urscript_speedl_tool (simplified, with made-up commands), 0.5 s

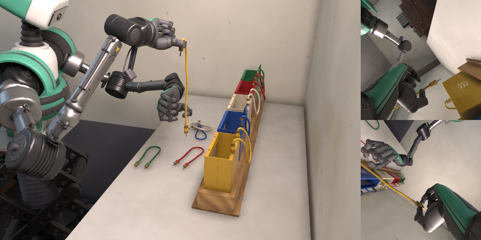R 11 198 912, 91 19 36, -39 14 91, 0, tips 20 35 106, 19 56 107, 6 45 63, -10 43 56, -22 42 51. L 3 425 929, 57 8 -82, 82 -2 57, 10, tips 18 -29 106, 18 -65 107, 7 -43 74, -10 -40 66, -21 -39 59. Base. Camera 641, 0 42 91, 100 1 0

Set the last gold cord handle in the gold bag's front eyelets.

right: speedl(in_tool([0.000, 0.000, 0.000, 0.00, 0.00, 0.00]), a=5)
right: rq_move(255)
right: set_thumb([-0.003, -0.001, 0.001])
right: set_index([0.000, 0.000, 0.000])
right: set_middle([0.000, 0.000, 0.000])
right: set_ring([0.000, 0.000, 0.000])
right: set_little([0.000, 0.000, 0.000])
left: speedl(in_tool([0.043, -0.001, 0.052, 0.00, -0.03, 0.04]), a=5)
left: rq_move(227)
left: set_thumb([0.000, 0.000, 0.000])
left: set_index([0.000, 0.000, 0.000])
left: set_middle([0.000, 0.000, 0.000])
left: set_ring([0.000, 0.000, 0.000])
left: set_little([0.000, 0.000, 0.000])
set_base([0.000, 0.000, 0.000])
